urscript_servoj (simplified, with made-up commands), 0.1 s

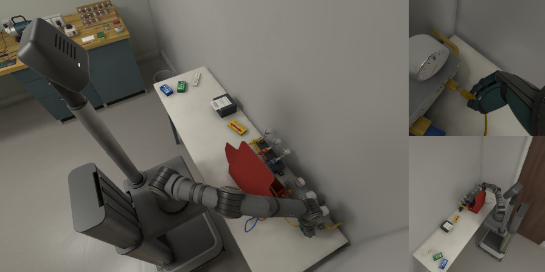R joints 54 67 34 59 -48 55 86, 516 -337 44, 17 41 -90, -12 -90 -43, 7, tips 12 28 104, 20 49 105, 5 48 105. Torso joints 576. Base. Camera 86 -365 1042, 22 54 -82, 89 -45 -6
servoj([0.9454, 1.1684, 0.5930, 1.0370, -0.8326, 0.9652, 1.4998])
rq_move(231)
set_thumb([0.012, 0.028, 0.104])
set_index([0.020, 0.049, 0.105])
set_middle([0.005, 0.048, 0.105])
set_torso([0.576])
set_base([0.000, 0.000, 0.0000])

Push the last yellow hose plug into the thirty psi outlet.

servoj([0.9180, 1.1951, 0.5921, 0.9803, -0.8280, 0.9860, 1.4955])
rq_move(255)
set_thumb([0.015, 0.044, 0.099])
set_index([0.018, 0.039, 0.102])
set_middle([0.005, 0.043, 0.103])
set_base([0.000, 0.000, 0.0001])
